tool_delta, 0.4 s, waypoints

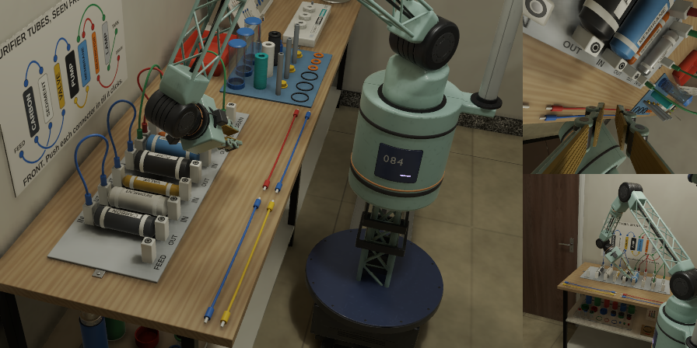R -31 946 1448, 37 62 69, -30 -63 72, 24. Base. Camera 1075, 3 59 81, 100 -5 0

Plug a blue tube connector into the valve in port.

R473433476487497440500
